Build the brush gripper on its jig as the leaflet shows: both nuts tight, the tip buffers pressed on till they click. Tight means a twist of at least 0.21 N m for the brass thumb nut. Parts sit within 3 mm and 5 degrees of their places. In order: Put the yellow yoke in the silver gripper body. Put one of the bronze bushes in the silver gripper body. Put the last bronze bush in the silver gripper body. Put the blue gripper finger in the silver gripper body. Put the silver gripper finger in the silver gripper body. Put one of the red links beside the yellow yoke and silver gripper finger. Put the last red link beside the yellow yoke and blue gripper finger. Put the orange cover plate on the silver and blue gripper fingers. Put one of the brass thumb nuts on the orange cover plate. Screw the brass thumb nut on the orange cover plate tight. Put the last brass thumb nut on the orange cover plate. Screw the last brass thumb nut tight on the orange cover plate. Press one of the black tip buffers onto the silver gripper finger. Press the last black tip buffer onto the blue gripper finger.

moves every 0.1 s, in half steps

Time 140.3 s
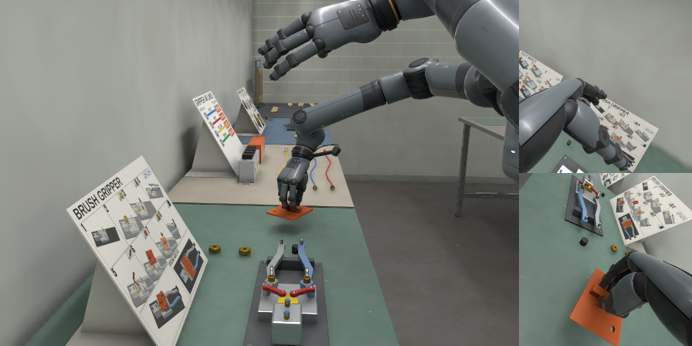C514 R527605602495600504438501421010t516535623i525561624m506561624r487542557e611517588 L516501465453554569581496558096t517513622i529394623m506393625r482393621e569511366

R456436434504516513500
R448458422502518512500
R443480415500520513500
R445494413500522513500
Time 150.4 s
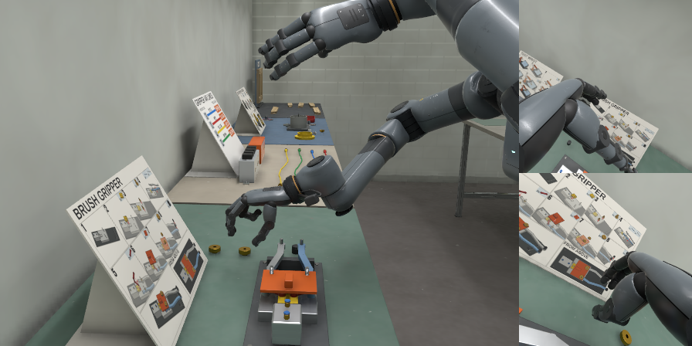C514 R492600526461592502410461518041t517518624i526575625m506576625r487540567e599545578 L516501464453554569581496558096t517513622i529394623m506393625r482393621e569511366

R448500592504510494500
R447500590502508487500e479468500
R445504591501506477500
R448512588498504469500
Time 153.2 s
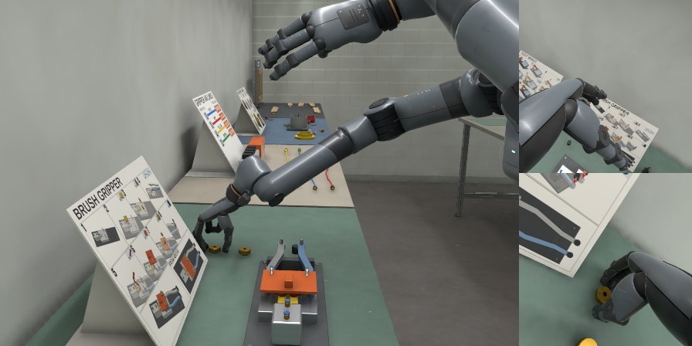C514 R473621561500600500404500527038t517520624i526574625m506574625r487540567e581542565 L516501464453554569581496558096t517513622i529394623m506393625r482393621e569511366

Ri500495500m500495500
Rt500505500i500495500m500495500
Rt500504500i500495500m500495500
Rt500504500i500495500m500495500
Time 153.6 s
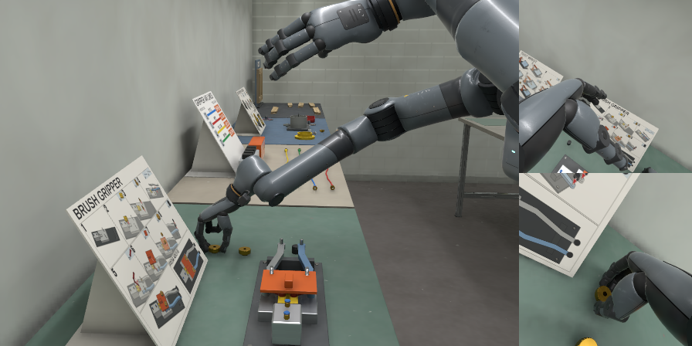C514 R473621561500600500404500527026t517525624i525568625m506568625r487540567e581542565 L516501464453554569581496558096t517513622i529394623m506393625r482393621e569511366

Rt500499500i500497500m500495500
Ri500500499m500495500
Rt500507498i500496499m500498499r500500499
Rt501516496i499494498m500497498r500500497
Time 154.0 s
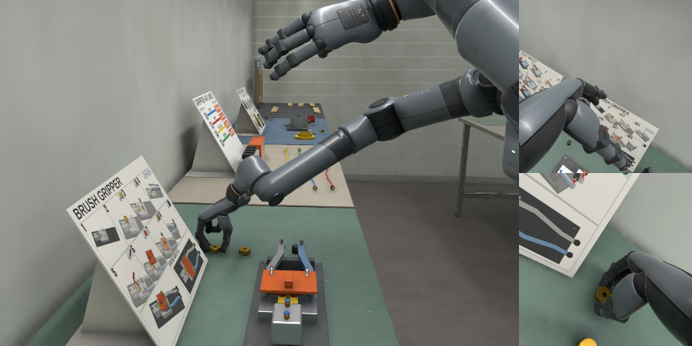C514 R473621561500600500404500527025t517524624i525567624m506565625r487540567e581542565 L516501464453554569581496558096t517513622i529394623m506393625r482393621e569511366

Ri499493499m500497498
Rt501513497m500495498r500500497
Rr500500497
Ri499492498r500500497
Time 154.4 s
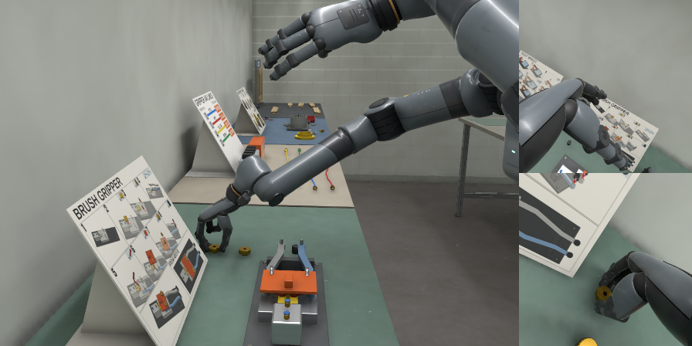C514 R473621561500600500404500527022t517527623i525567625m506566624r487541562e581542565 L516501464453554569581496558096t517513622i529394623m506393625r482393621e569511366

Rt502513497m500494498r500500497
Rr500500497
hold
R502498499t501514497i499491498r500501497
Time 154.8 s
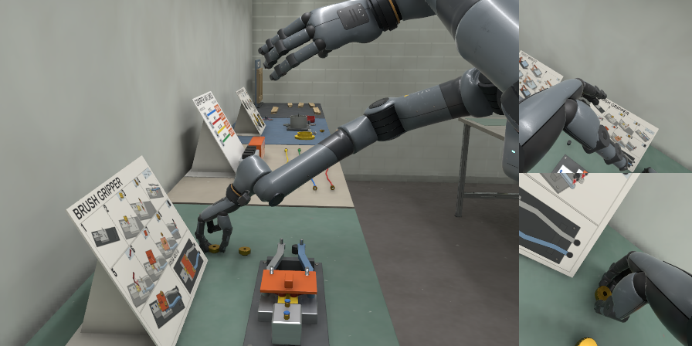C514 R473621561500600500404500527022t517527623i525566625m506565624r487541559e581542565 L516501464453554569581496558096t517513622i529394623m506393625r482393621e569511366

R502486499t501514496e501484508
R500470500501500502500t501515496
R502456499504498511500t502516495i499491497m500493497r500501499
R504448494505498522500i499490497
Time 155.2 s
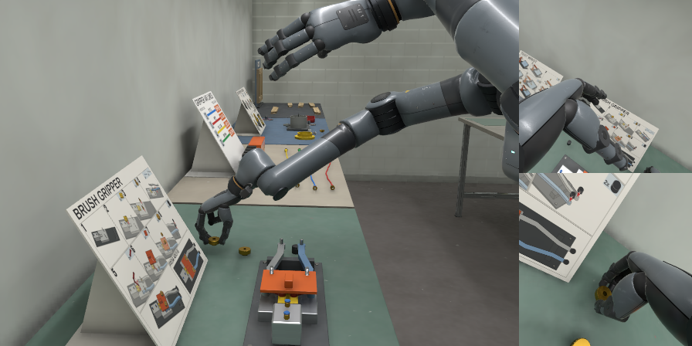C514 R473615560495600502404494526022t517528623i525566625m506565624r487542557e583539568 L516501464453554569581496558096t517513622i529394623m506393625r482393621e569511366

R511440488505498530500t502517495
R517432476507496534500r500501500
R528434455507494536500
R538442435505492534500
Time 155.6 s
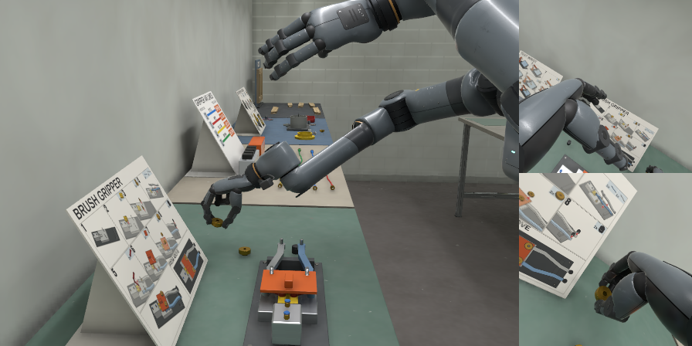C514 R477600553470595507407470522022t517528623i525566625m506565624r486543557e593539577 L516501465453554569581496558096t517513622i529394623m506393625r482393621e569511366

R545462418502490527500
R548482409501488516500e524512509
R550494406500486506500e511508503
R548498407498486501500e504508499
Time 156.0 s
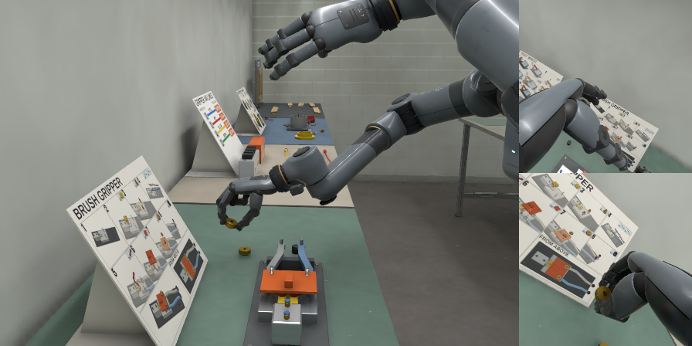C514 R487596534460592505409460513022t517528623i525566625m506565624r486543557e599541580 L516501464453554569581496558096t517513622i529394623m506393625r482393621e569511366

R548500407496488495500e496508495
R549500404496488489500e487504492
R545498406498488480500e475498487
R544498408497488472500e465494482
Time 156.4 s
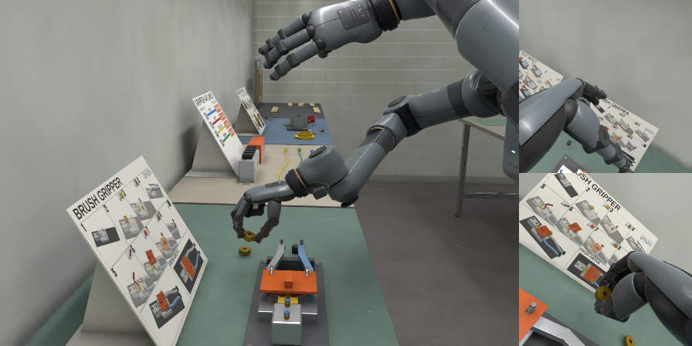C514 R497597513470595499405470506022t517528623i525566625m506565624r486543557e597542578 L516501464453554569581496558096t517513622i529394623m506393625r482393621e569511366

R540498414500492466500e456494474
R536500421502494466500e450492468
R529504434502494468500
R523508448503496472500
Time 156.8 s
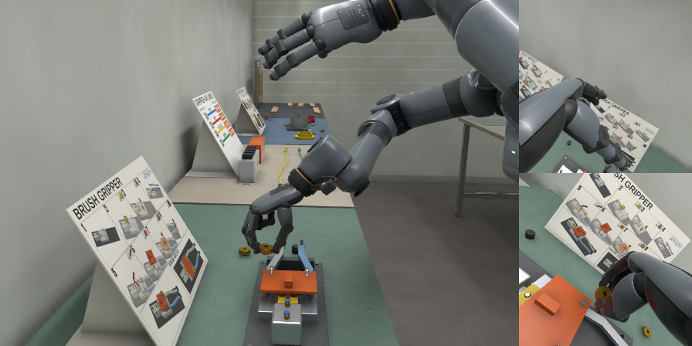C514 R505598498493600499400493501022t517528623i525566625m506565624r486543557e587541572 L516501464453554569581496558096t517513622i529394623m506393625r482393621e569511366

R516514470504498480500
R508516485
R503512495501500496500
R500504500499500498500
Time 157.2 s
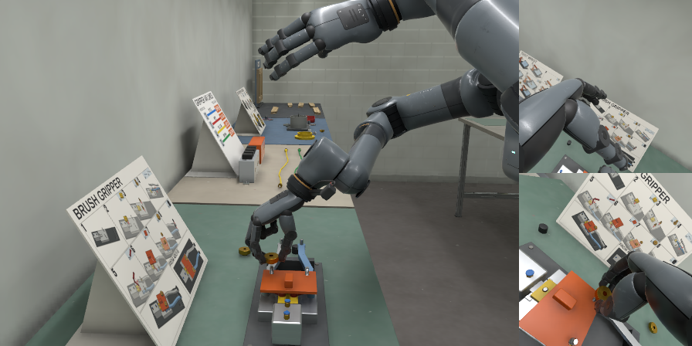C514 R507601494501600500400501501022t517528623i525566625m506565624r486543557e583542568 L516501464453554569581496558096t517513622i529394623m506393625r482393621e569511366

hold
hold
R501500502497500503500
R501502504495500504500
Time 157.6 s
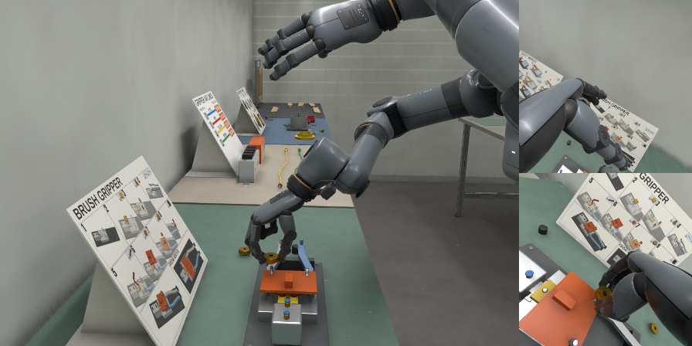C514 R507601495499600499400499501022t517528623i525566625m506565624r486543557e584542568 L516501464453554569581496558096t517513622i529394623m506393625r482393621e569511366

R503504503492500502500
R501504502492500502500
hold
R500500500498500501500
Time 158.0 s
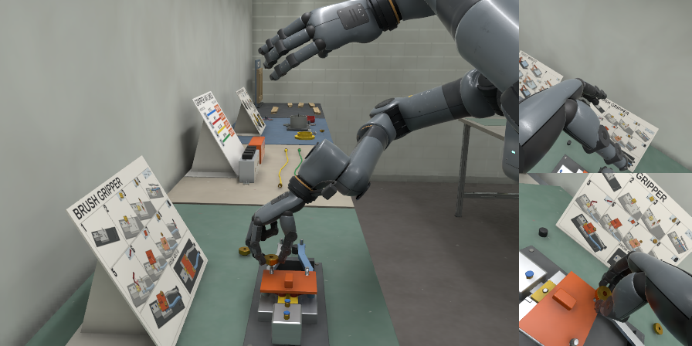C514 R507602495498600495400498501022t517528623i525566625m506565624r486543557e586543570 L516501464453554569581496558096t517513622i529394623m506393625r482393621e569511366

hold
R502500499
Rt501516496i499489497
hold
hold
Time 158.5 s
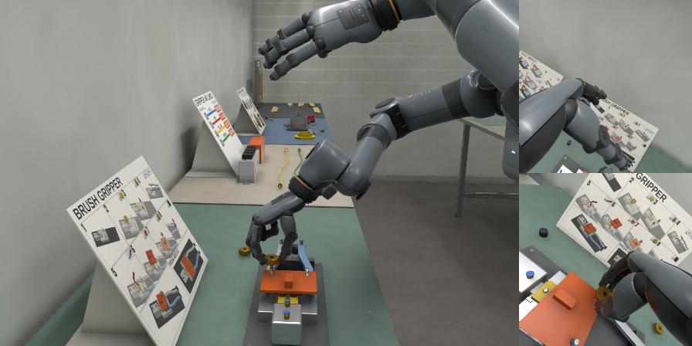C514 R507602495498600494400498501022t517527623i525566625m506565624r486543557e586543570 L516501464453554569581496558096t517513622i529394623m506393625r482393621e569511366

R500500500
R502502499500498500500
R502504499
hold
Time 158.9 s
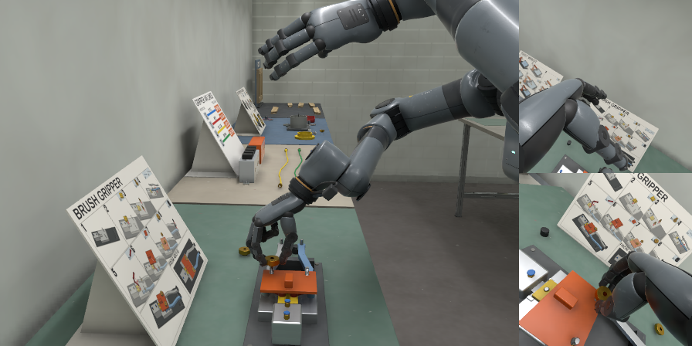C514 R507602495498600494400498500022t516527623i525566625m506565624r486543557e586543570 L516501464453554569581496558096t517513622i529394623m506393625r482393621e569511366

R500502500
R500504500
R500504500
R500504500
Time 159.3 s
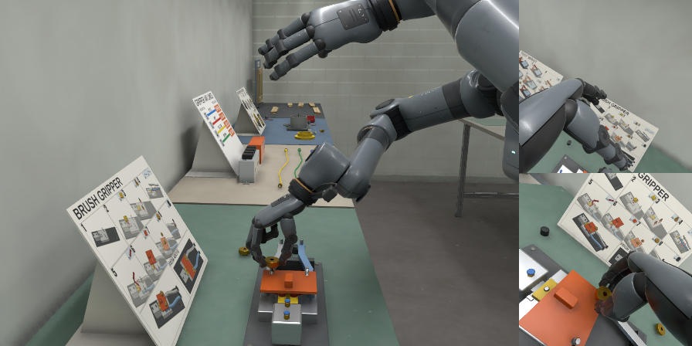C514 R507603495498600494400498500022t516527623i525566625m506565624r486543557e586544570 L516501464453554569581496558096t517513622i529394623m506393625r482393621e569511366

hold
R500502500502500499500
R500504500504500499500
R501506497506500498500
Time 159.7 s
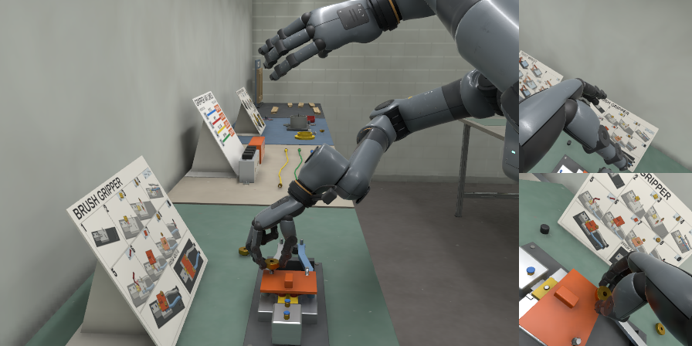C514 R507604495499600496400499500022t516527623i525566625m506565624r486543557e586544569 L516501464453554569581496558096t517513622i529394623m506393625r482393621e569511366

R501506497506500498500
R500504500506500498500
R500504500t503517495m500494498
R502504499502500499500
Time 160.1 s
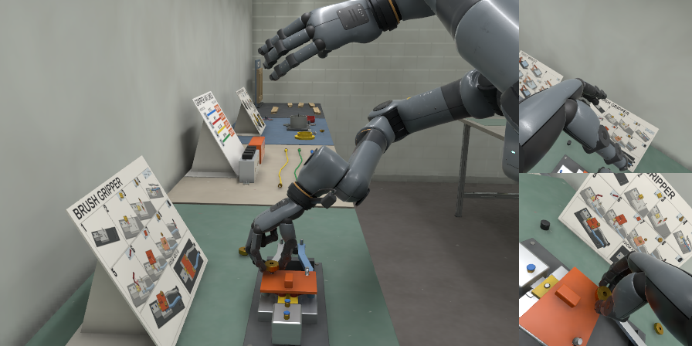C514 R507605495500600499400500500022t517527623i525566625m506565624r486543557e584544568 L516501464453554569581496558096t517513622i529394623m506393625r482393621e569511366

R503502501502500499500
hold
hold
R500498500500516500500
R498498501500536500500e484512478
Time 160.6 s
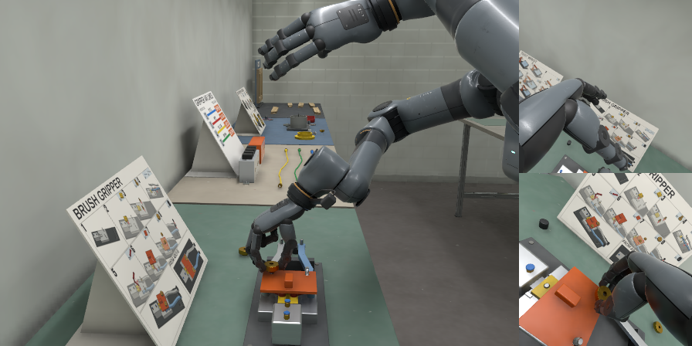C514 R507605495500600500400500504022t517528623i525566625m506565624r486543557e584545567 L516501464453554569581496558096t517513622i529394623m506393625r482393621e569511366

R498498501500568500500
R497498499502594499500
R497498499502606499500e460542414
R497498499503606501500t501513497i499492498m500496499
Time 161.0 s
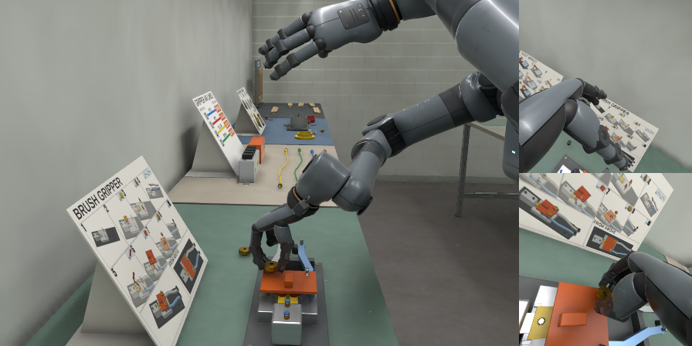C514 R507606495501600499421501562022t517527623i525566625m506565624r486543557e578553554 L516501464453554569581496558096t517513622i529394623m506393625r482393621e569511366

R499496498503580501500t500504499i500497499m500499499
R500496500502550499500t501500500i500501500m500501500
R500498500502524499500t501499500i500501500
Rt501498500i500502500m500501500
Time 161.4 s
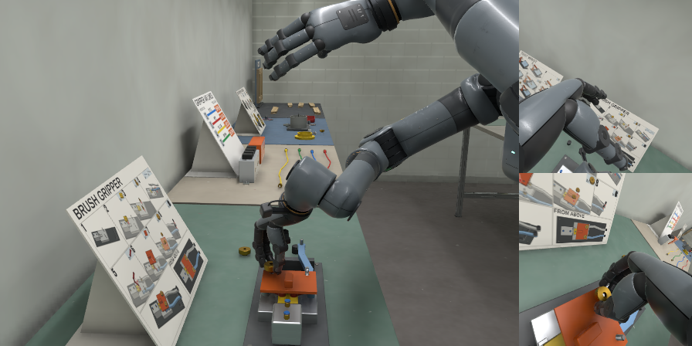C514 R506605495500600500454500589025t517525624i525567625m506566624r486543557e574557543 L516501464453554569581496558096t517513622i529394623m506393625r482393621e569511366

R500498500500502500500t501498500i500503500m500502500
Rm500502500
hold
R500500500500498500500m500502500r500498504
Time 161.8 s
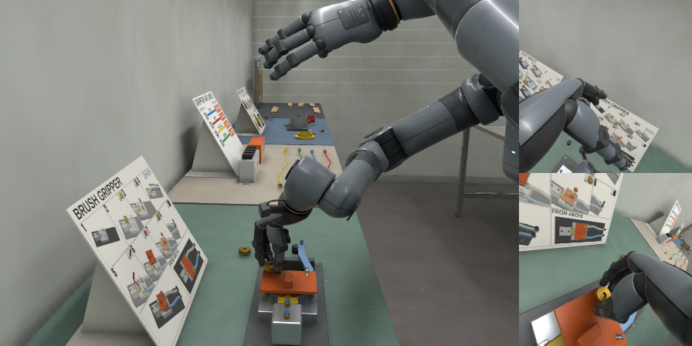C514 R506605495500600500455500589029t518523624i526570625m506569625r486543557e574557543 L516501464453554569581496558096t517513622i529394623m506393625r482393621e569511366

R500502500500494500500t499500500r500497506
R501502502500482500500r500498507
R501500502500468500500r500499506e507484534
R500500500498436501500
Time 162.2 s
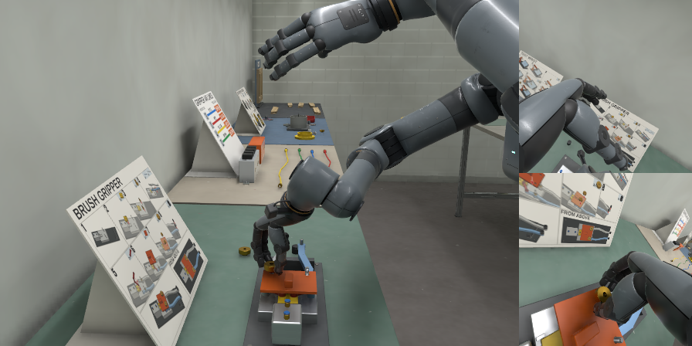C514 R506606495500600500443500582030t517523624i526570625m506570625r487540564e575556546 L516501464453554569581496558096t517513622i529394623m506393625r482393621e569511366

R500500500498406501500
R503500501499392498500r500500501e535454590
R501498502497388499500
R500500500497386499500
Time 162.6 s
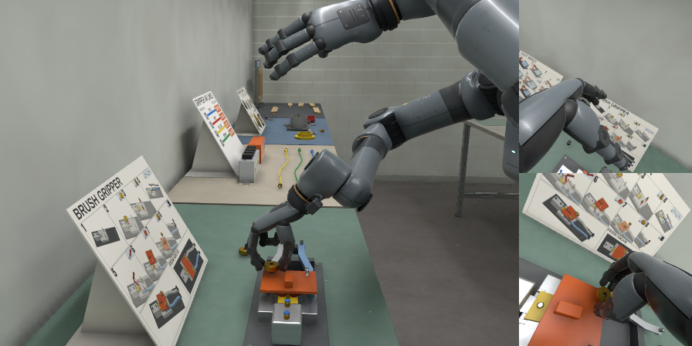C514 R506605495501600501402501521031t517523624i526570625m506570625r487540566e581547563 L516501464453554569581496558096t517513622i529394623m506393625r482393621e569511366

R502502499497388499500e529442558
R502500499497396499500
R500498500497404499500e497428522
R499500503497414499500
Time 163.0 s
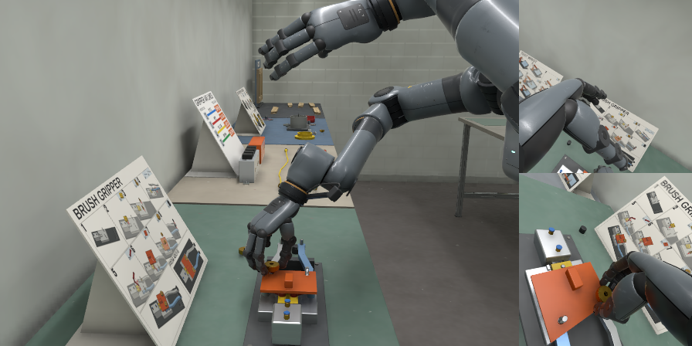C514 R507606494501600502416502447031t517523624i526570625m506570625r487540566e584534572 L516501464453554569581496558096t517513622i529394623m506393625r482393621e569511366

R497498503496426499500
R498498501497432499500
R498498501497434499500
R499498498497430499500
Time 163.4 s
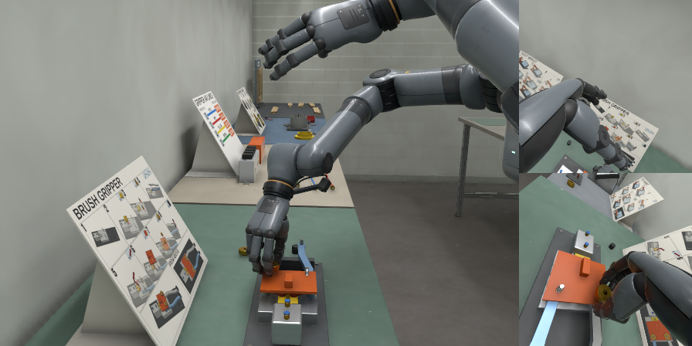C514 R506606495500600501453501411031t517523624i526570625m506570625r487540566e579525569 L516501464453554569581496558096t517513622i529394623m506393625r482393621e569511366

R501496496497426499500e479546469
R501496496499420498500
R502500499499408498500
R499496498497402499500t500504500i500496500m500497500
